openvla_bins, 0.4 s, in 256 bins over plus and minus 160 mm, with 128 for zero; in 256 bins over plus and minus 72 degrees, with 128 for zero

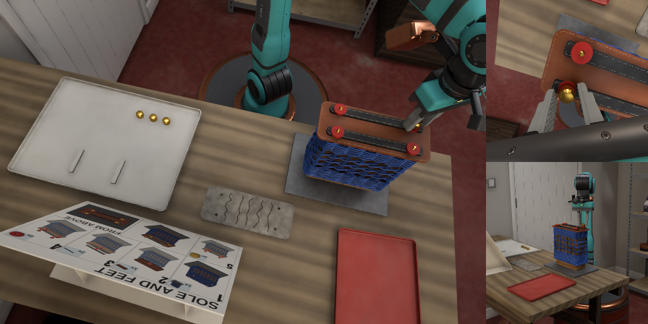R 361 -83 663, -5 41 91, -94 28 -17, 31. Base. Camera 826, 5 -40 -91

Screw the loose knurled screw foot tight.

128 127 128 126 145 166 0 128 128 128
